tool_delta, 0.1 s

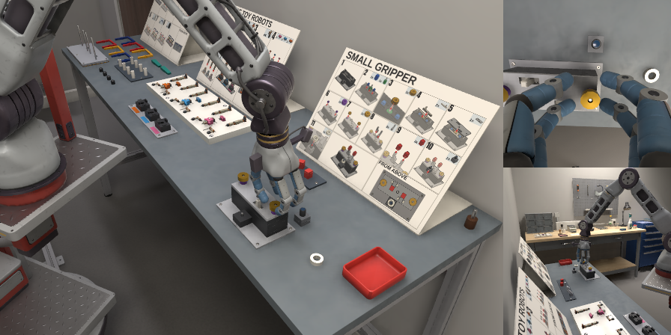R 54 535 668, 10 99 8, 60 0 -80, 30, tips 19 -23 146, 18 23 147, -18 23 147, -18 -23 147. Camera 619, 0 56 83, 100 0 0

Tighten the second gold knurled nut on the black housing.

R501495499508505451501t500500500i500500500m500500500r500500500
